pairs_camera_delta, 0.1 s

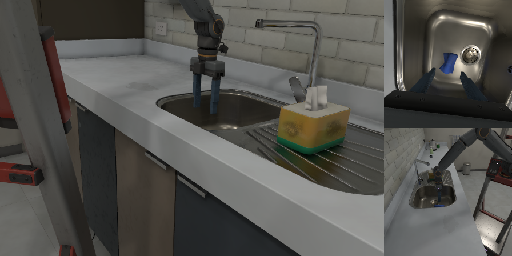R 45 -73 1200, -4 94 35, 62 29 -73, 80. Camera 1193, 5 -94 -35

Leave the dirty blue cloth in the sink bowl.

position x=-5 y=-49 z=-21 rotation rx=-0.2 ry=-0.1 rz=+0.2
